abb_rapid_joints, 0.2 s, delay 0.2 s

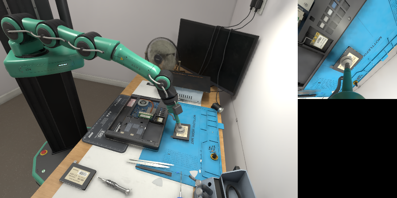R joints -47 92 -4 26 -1 42 49, 557 521 7, 28 27 -92, -1 96 28, 0. Torso joints 701. Camera 932 136 548, -72 39 -57, 46 89 3
MoveAbsJ [-46.6,92.3,-3.6,26.1,-1.4,42.2,49.4], vmax, fine, tool0;
g_MoveTo 0.0;
Set_torso [700.7];

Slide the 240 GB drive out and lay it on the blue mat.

MoveAbsJ [-46.7,85.8,0.3,32.1,-1.8,38.5,49.8], vmax, fine, tool0;
g_MoveTo 40.0;
